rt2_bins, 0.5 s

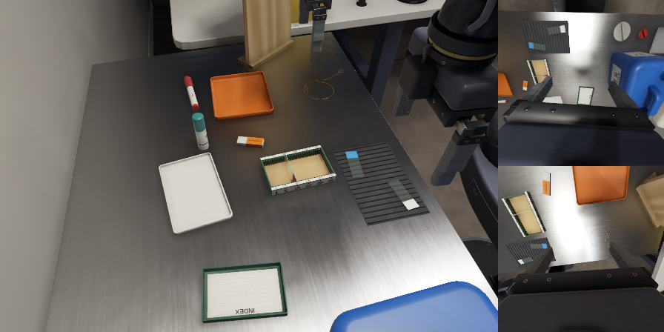R 490 -367 215, 0 0 -100, 0 -100 0, 110. L 444 40 293, 0 0 -100, 0 100 0, 110. Camera 675 341 627, -4 -65 -76, -99 11 -4

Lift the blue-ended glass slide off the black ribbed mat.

0 123 136 124 142 125 116 93 126 119 118 123 133 144 93
